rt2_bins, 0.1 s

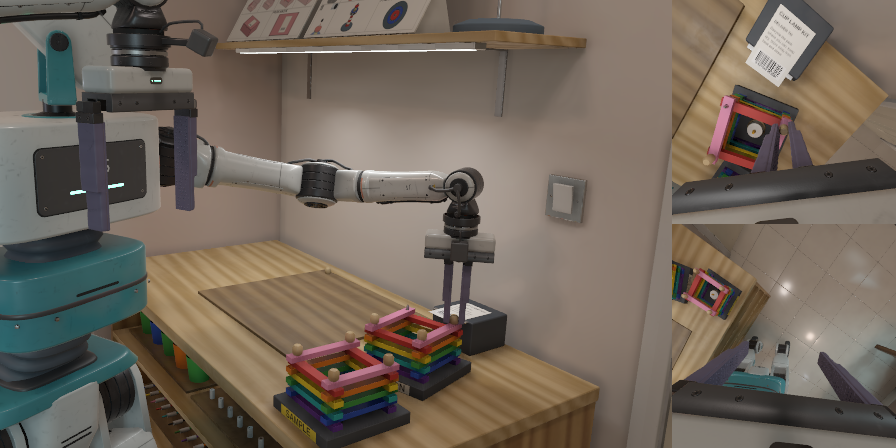R 356 -109 405, 0 0 -100, 0 -100 0, 128. L 555 494 118, 0 0 -100, 95 31 0, 17. Base. Camera 925 -667 572, -47 85 -23, 87 49 3

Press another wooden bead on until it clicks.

0 128 128 128 128 128 128 0 128 128 128 128 128 128 201 128 128 128
